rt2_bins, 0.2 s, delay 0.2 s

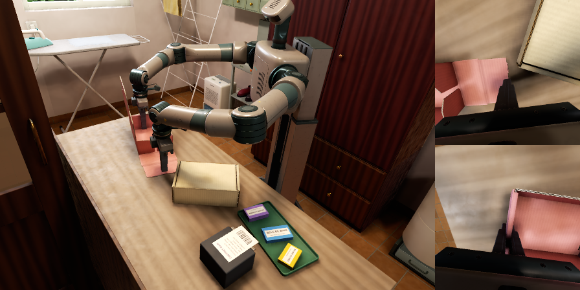R 691 -66 15, 0 0 -100, -16 99 0, 9. L 610 318 33, 0 -6 -100, -19 98 -6, 0. Base. Camera 634 1255 767, -21 -81 -55, -98 21 6

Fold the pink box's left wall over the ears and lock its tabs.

0 128 128 128 128 128 128 245 128 128 128 129 129 128 254 128 128 128
